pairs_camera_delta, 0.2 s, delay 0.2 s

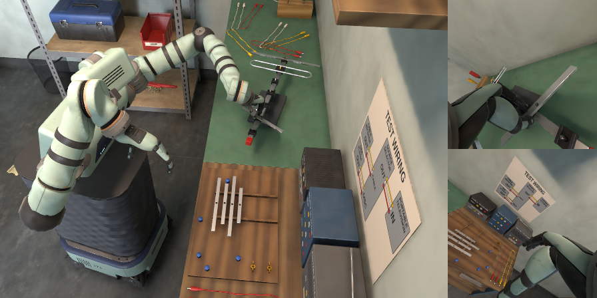R -170 28 874, 0 65 76, 95 23 -20, 81, tips 13 -10 103, 18 89 104, 3 90 105. L 124 -129 1431, 3 64 76, -67 58 -46, 7, tips 13 -28 104, 16 -47 105, 4 -47 105. Base. Camera 1134, -1 -65 -76

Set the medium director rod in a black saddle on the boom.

R: position x=+0 y=+0 z=+0 thumb thumb_x=+0 thumb_y=+0 thumb_z=+0 index index_x=+0 index_y=+0 index_z=+0 | L: position x=+10 y=-65 z=+58 rotation rx=+0.6 ry=-10.1 rz=-11.6 grip=-7 thumb thumb_x=+2 thumb_y=-19 thumb_z=-8 index index_x=+0 index_y=+14 index_z=-6 middle middle_x=+0 middle_y=+6 middle_z=-3 | base forward=+0 left=+0 turn_left=+0.0
